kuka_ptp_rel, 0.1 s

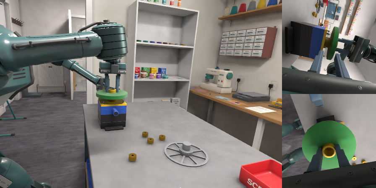R joints 101 11 -90 83 -79 94 -10, 461 10 161, -1 -1 -100, 99 -14 -1, 33. L joints 89 47 -120 78 17 72 148, 478 127 127, -15 -99 1, 1 0 100, 30. Torso joints 365. Base. Camera 203 -714 323, 48 85 -22, 88 -48 6

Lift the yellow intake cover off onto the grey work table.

R: PTP_REL {A1 1.52, A2 -0.24, A3 1.04, A4 -0.84, A5 1.25, A6 1.59, A7 -0.28}
R: GRIP(0.0)
L: PTP_REL {A1 0.03, A2 0.08, A3 -0.01, A4 0.12, A5 -0.02, A6 -0.04, A7 -0.04}
